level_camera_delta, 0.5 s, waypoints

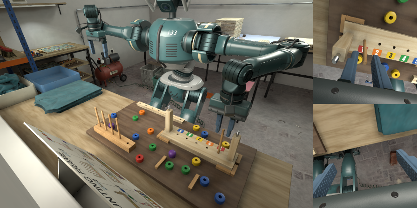R -330 248 968, 0 100 0, -79 0 61, 110. L 216 381 439, 0 100 0, -80 0 61, 25. Base. Camera 530, -1 52 85, 100 3 0

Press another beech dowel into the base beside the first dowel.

R500500500 L421458517500500500500 B500500500
